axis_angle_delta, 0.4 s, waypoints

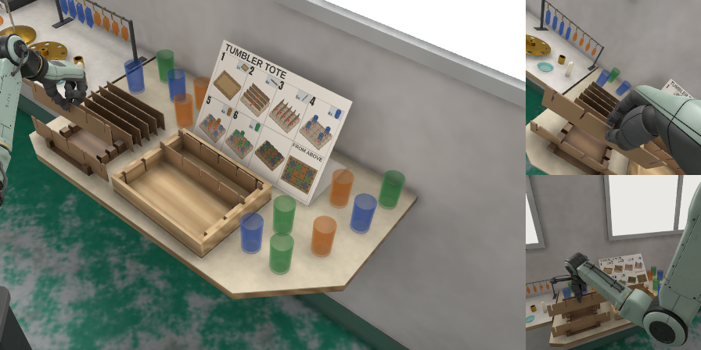R 597 -114 180, 0 0 -100, 72 -69 0, 0, tips 19 48 148, 31 64 150, 8 66 149, -13 49 70. Base. Camera -646 -470 1160, 69 -9 -72, -10 -99 3

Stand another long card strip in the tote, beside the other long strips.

position: -1.7 -2.3 0.0; rotation: 0.24 0.60 -0.77 0.7; thumb: 0.2 1.1 -0.3; index: -0.1 -0.7 -0.3; middle: 0.0 -0.5 -0.2; ring: 0.0 0.3 -0.3
base: 0.0 0.0 0.0
